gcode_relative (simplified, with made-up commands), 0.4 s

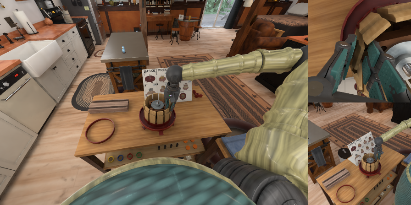R 529 -276 188, 0 0 -100, 65 76 0, 22. Base. Camera 126 -28 705, 65 -23 -72, -33 -94 0

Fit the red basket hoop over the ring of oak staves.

G91 G1 X0.5 Y22.3 Z62.9 A0.0 B0.0 C0.0 S32.3
